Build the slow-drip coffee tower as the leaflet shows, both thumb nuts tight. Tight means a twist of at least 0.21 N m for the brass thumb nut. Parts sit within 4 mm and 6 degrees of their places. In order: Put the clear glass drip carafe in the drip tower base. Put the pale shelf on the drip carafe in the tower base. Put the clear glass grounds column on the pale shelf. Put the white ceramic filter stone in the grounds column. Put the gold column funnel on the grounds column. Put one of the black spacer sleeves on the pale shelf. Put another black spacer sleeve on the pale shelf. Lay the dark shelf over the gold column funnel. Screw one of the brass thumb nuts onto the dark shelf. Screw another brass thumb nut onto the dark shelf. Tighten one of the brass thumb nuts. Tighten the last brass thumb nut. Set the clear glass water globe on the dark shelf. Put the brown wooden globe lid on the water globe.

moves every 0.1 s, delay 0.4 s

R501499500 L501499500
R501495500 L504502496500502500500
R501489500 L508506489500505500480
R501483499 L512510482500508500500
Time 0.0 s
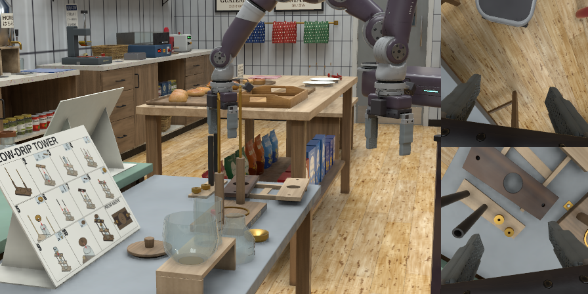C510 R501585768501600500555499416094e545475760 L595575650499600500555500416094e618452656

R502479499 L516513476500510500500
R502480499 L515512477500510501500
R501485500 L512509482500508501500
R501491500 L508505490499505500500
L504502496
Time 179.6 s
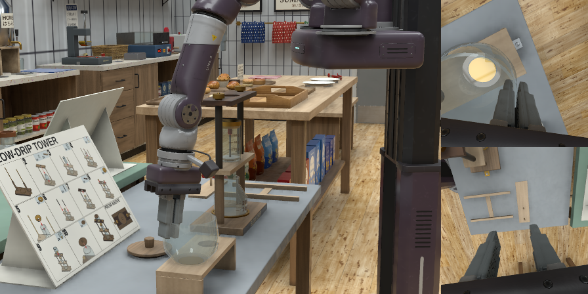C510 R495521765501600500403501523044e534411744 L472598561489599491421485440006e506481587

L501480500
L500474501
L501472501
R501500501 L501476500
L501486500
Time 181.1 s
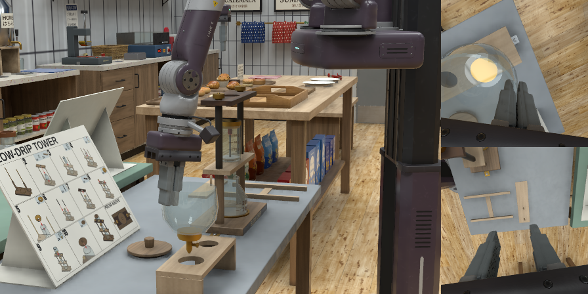C510 R495522765501600500403501523044e534411744 L472580564488599491420485441006e508463590

L511462544501509499500
L512463546501510499500
L511463546501511499500
L511464546501512499500
L510465547501512499500
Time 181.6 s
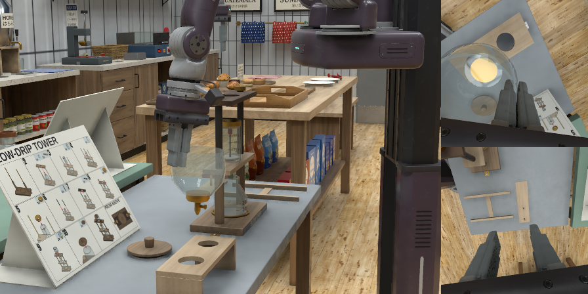C510 R495522765501600500403501523044e534411744 L476563582487599492414485451006e511444601

L510466548501513499500
L511466548501514499500
L511467548501516499500
L510468549501517499500
L510469550501517499500
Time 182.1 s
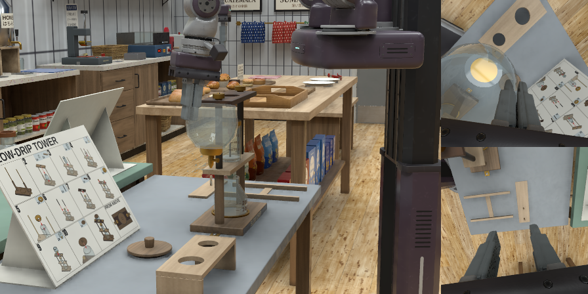C510 R495522765501600500403501523044e534411744 L482545607486599495406486471006e519426618

L509469550501518499500
L509470550501518499500
L509471551501519499500
L509472551501519500500
L509472552501520500500
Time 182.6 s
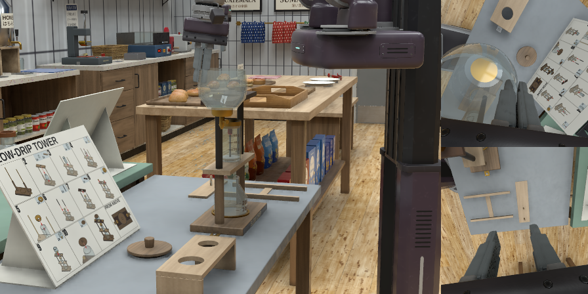C510 R495522765501600500403501523044e534411744 L487528633486599499401486500006e533413633

L509474552501520499500
L508476553501519499500
L507479554502518499500
L506482555502518499500
L506487556501517499500
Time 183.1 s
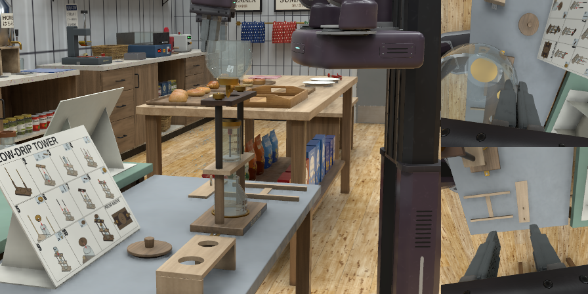C510 R495522766501600500403501523044e534411744 L491514661487599503407487534006e544407641

L505492556501516500500
L504501551501513500500
L503509544501511499500
L502517534501508499500
L501521524501506500500
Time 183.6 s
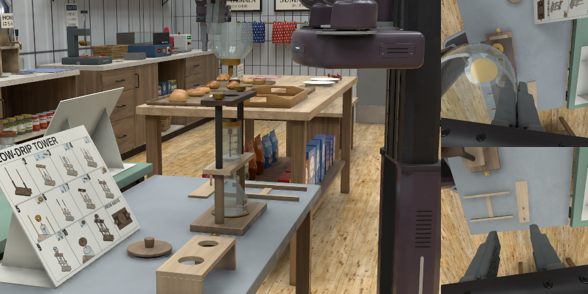C510 R495522766501600500403501523044e534411744 L494506690490599507422488561006e544408651

L501520513
L501516505
L501508501
hold
hold
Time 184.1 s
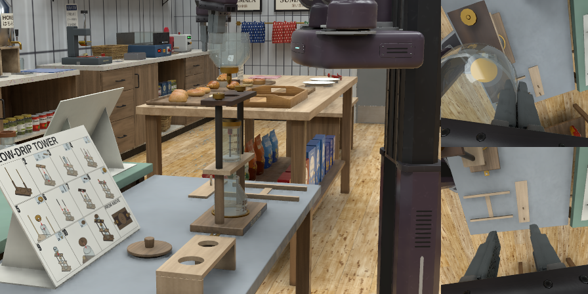C510 R494522766501600499403501523044e534411744 L495515707491599509431488571006e538415662

hold
L502498499499501500500
L502500499
L503503499499500499500
L503505499499500499500
L502507499
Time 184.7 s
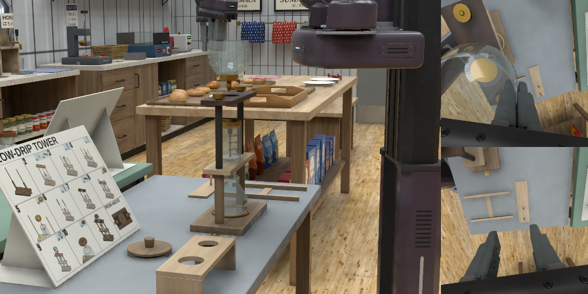C510 R495522766501600499403501523044e534411744 L495517707491599509431488571006e537416664

L502509498
L502510498499500500500
L501512499
L501515499
L502515498
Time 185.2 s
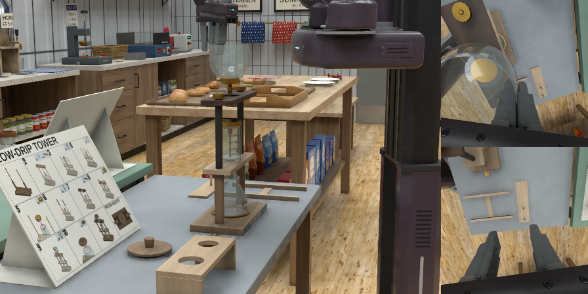C510 R495522766501600499403501523044e534411744 L495521707492599508431489572006e536418665

L502512498
L501508499
L501506499
L501504498
hold
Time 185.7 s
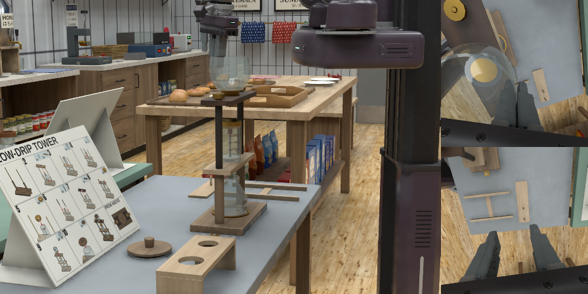C510 R494522766501600499403501523044e534411744 L495529708492599507431489572006e533422669

hold
L502499499
hold
L502499499500500500520
hold
hold
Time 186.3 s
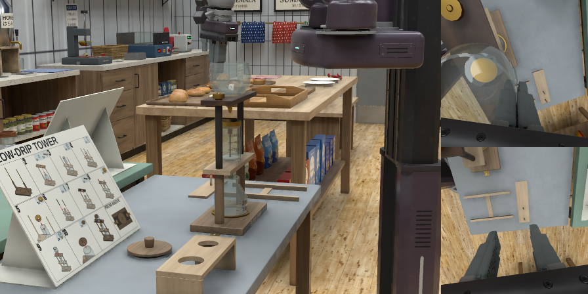C510 R495522766501600499403501523044e534411744 L495532707492599507431489572006e532423669

hold
L501495499
L500486499
L500479498
L501476498
L500478497499500500500
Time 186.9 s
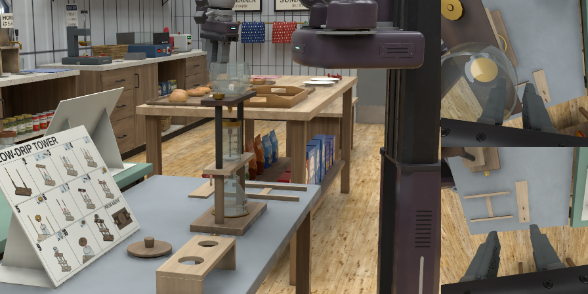C510 R495522766501600499403501523044e534411744 L495531707492599507431489572026e532423669

L499482494
L495483488500498500500
L492484480500496499500
L488488472499494499500
L485495465499492499500
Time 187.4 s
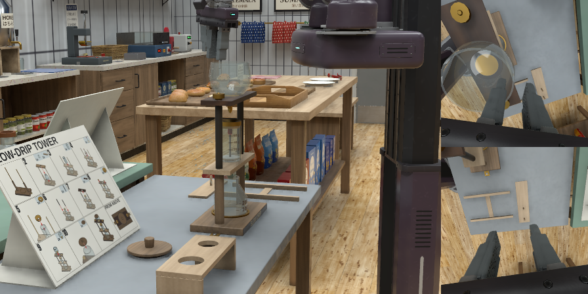C510 R495522766501600499403501523044e534411744 L495521707492599506431490572026e536417665

L482505460499490500500
L480517458499490500500
L480527458499490499500
L480535460499491499500
L482540463499491500500
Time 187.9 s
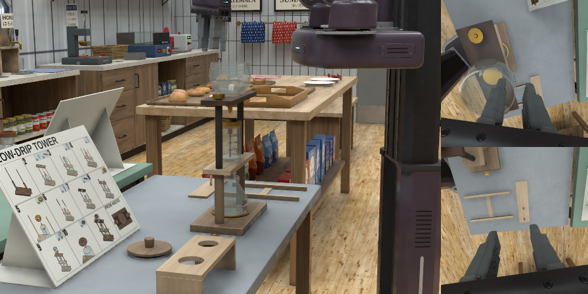C510 R495522766501600499403501523044e534411744 L488516693492600506424491564026e534414657

L483543465499492500500
L484545467499493500500
L485547468499493500500
L485548469499494500524
L486548471499495500500
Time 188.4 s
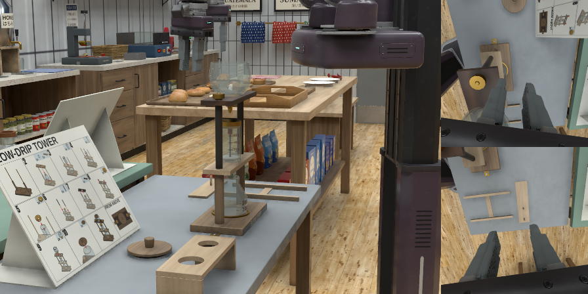C510 R494522766501600499403501523044e534411745 L477533673494600503414493550026e520424652

L487549471499495500500
L487550472499495500500
L487550473499495500500
L487550473499496500500
L487550474500496501500
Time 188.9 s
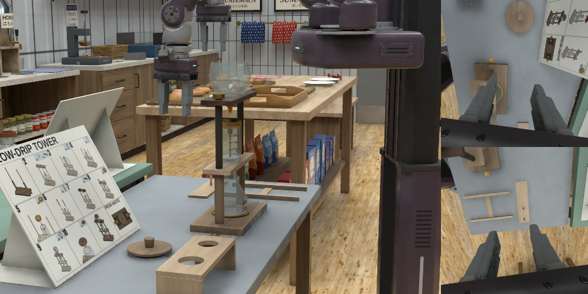C510 R495522766501600499403501523044e534411744 L468558657496600501409496540050e503443647

L488551475500497501500
L489552477499497500500
L490552478499497500500
L492550481
L494544486
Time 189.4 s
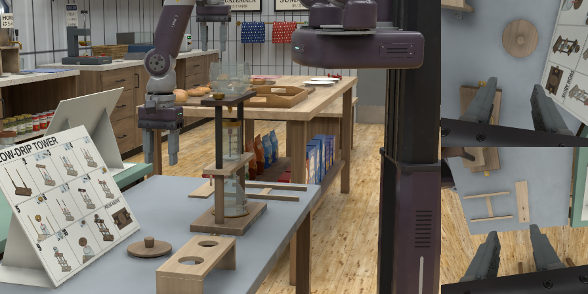C510 R495522766501600499403501523044e534411744 L461585643498600501406498533050e493469638

L497535491499500501500
L499525496
L500515499500500501500
hold
hold
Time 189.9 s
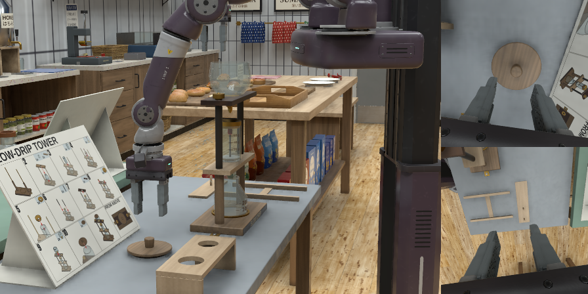C510 R494522765501600500403501523044e534411744 L456611633500600500405500530050e492495633

hold
L501500499
hold
L501504500
L501508500
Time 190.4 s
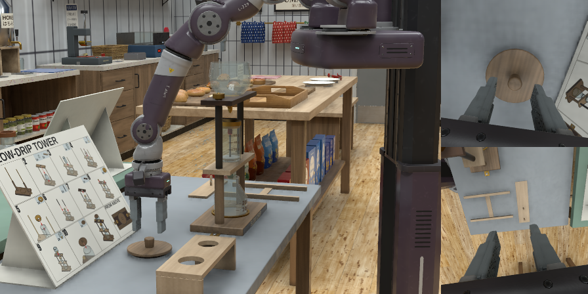C510 R495522765501600499403501523044e534411744 L455616633499600500405499530050e493500633

L501510500
L500509500
L500510500
L501510500
L501509500
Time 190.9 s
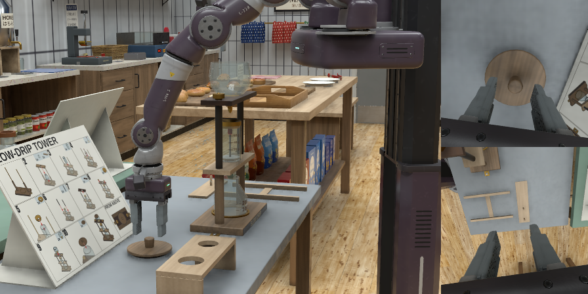C510 R495522765501600499403501523044e534411744 L456620633499600499405500530050e494504633

L501508501
hold
L500500500
hold
L501500499501499500463
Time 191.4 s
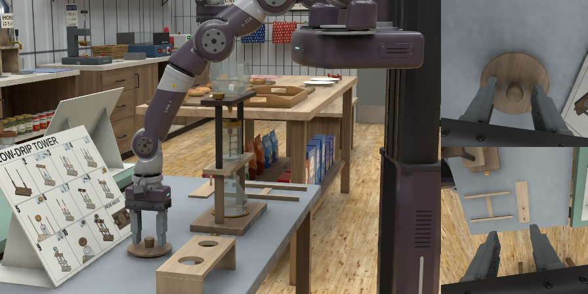C510 R495522765501600499403501523044e534411744 L456625633500600500405500530050e496511633

hold
L501499500500500500500
hold
L501498500
L501495499
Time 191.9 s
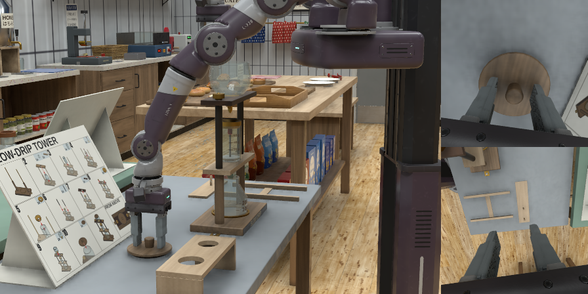C510 R495522765501600499403501523044e534411744 L455626633499600500404499529023e496511633

L501492499
L501490500
L501490500
L500493500
hold
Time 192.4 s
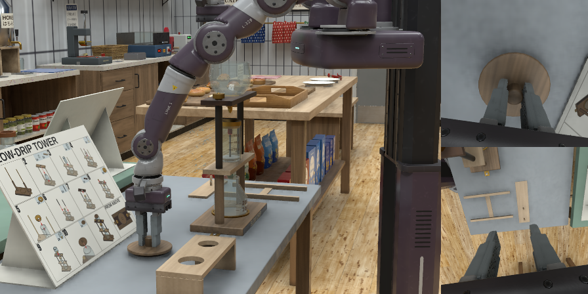C510 R495522765501600499403501523044e534411744 L455624633499600500404499529022e495509633

hold
hold
L501498499
hold
L502494501
L503487504500501500500
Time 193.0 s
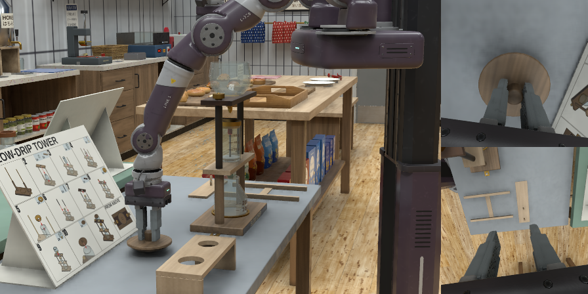C510 R495522765501600499403501523044e534411744 L455622633499600500404499529022e494506633

L505476507
L507464510500502500500
L509455512
L510449514500503499500
L511446515
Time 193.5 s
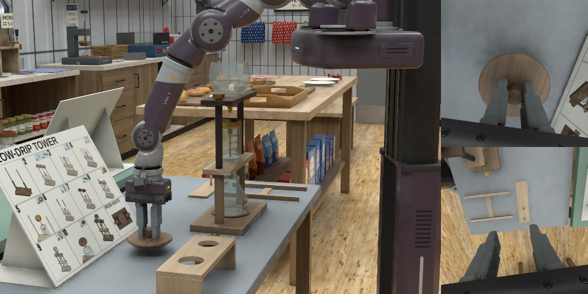C510 R494522765501600500403501523044e534411744 L456618634499600500405499530022e493499634

L511445515500503499500
L511445514500503499500
L512446515500503498500
L512446515501503498500
L512446516501503499500
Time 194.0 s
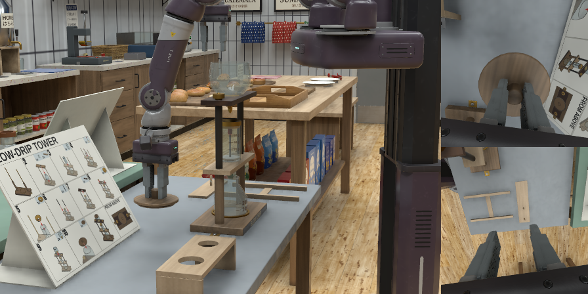C510 R495522766501600499403501523044e534411744 L460593641498600500406498534022e493470639

L513446517500503499500
L514446517500503499500
L514447518500503499500
L515449519500503499500
L516450520500503498500
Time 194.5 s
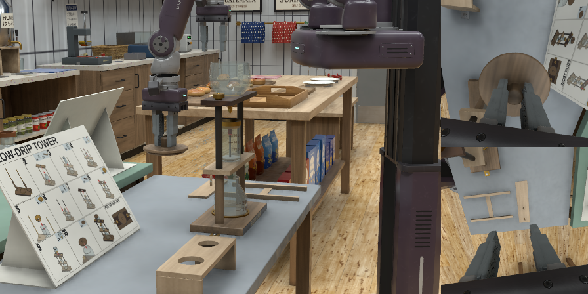C510 R495522766501600499403501523044e534411744 L466564650498600500408498539022e503444644

L517450521500503498500
L519452524501503499500
L521454526501503499500
L524458529500503499500
L526462532500503499500
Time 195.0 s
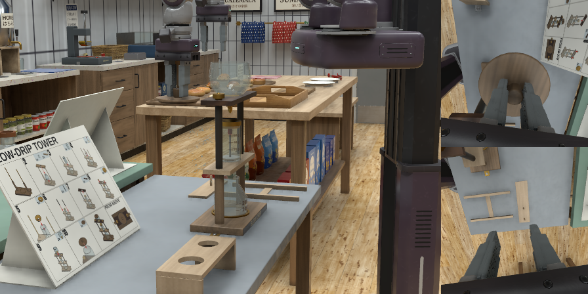C510 R495522766501600499403501523044e534411744 L474537660498600500410499544022e518424648

L528469535500503499500
L531477538501503499500
L533487539501503499500
L532496537
L528506531501502499500
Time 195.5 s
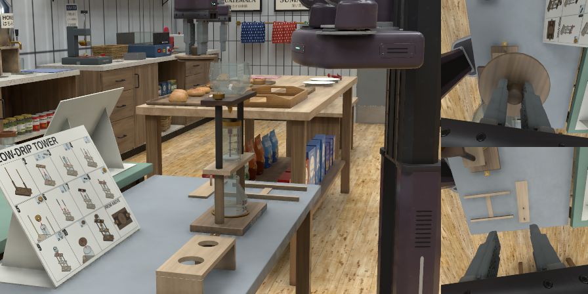C510 R495522766501600499403501523044e534411744 L486515675498600500413499548022e535412651

L522514524501502499500
L515517516
L508516508501501500500
L504512502
L503505500
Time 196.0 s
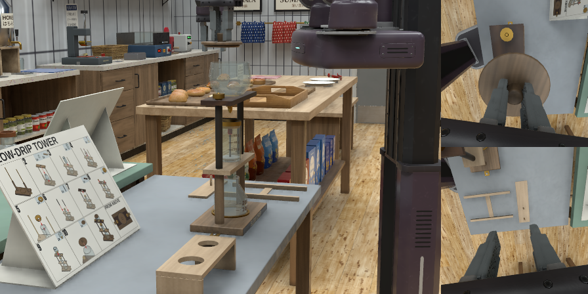C510 R495522766501600499403501523044e534411744 L501512694499600500415499552022e541412658

L502500499500500500500
hold
L501499499
hold
hold
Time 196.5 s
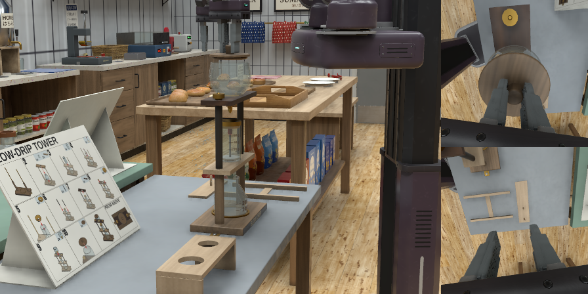C510 R494522766501600499403501523044e534411744 L504519698499600501415499553022e540414661

L501499498
hold
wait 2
L501502499
L501504499
L501505499
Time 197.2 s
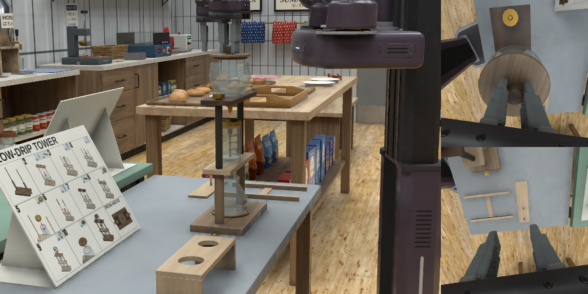C510 R495522766501600499403501523044e534411744 L504519698499600501415499553022e540414661

L501505498
L501506498
L502505499
L502502499
hold
hold
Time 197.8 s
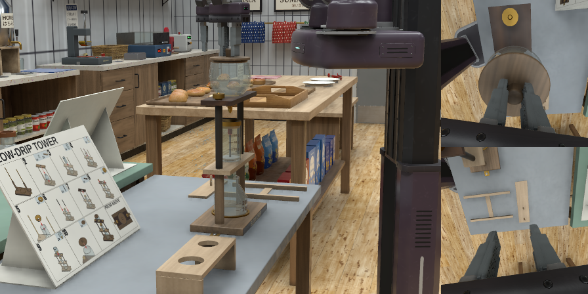C510 R495522766501600499403501523044e534411744 L504521698499600501415499553022e538416662

L501500498500500500520
hold
L501499499
hold
L501494499
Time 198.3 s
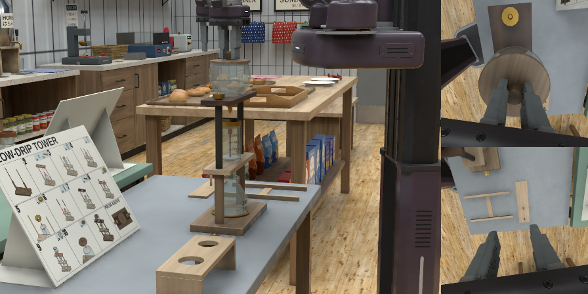C510 R495522766501600499403501523044e534411744 L504523698500600501415499553040e538416662

L501486499
L502481498
L502481496500498500500
L502482494500496500500
L502482490500494500500
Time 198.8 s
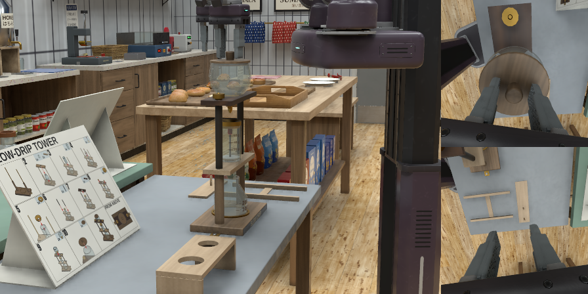C510 R495522766501600499403501523044e534411744 L504520698500600501415499553042e539415661

L502481482500491500500
L503480471500487500500
L504481460500484500500
L505486450499482500500
Re500501500 L506492444499480500500e517487473
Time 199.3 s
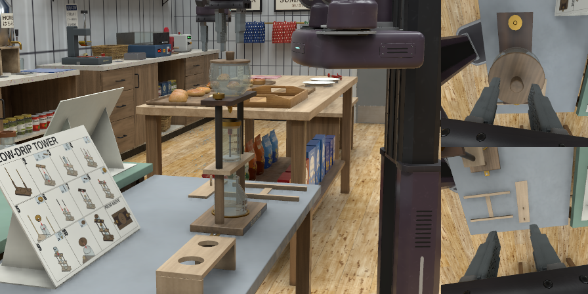C510 R495522766501600499403501523044e534411744 L505510694499600501411499545042e544410655

Re500502500 L506497442499479500500e516487477
L506501442499479500500
L506504442499480500500
L506505442499480500500
L506507442498480499500
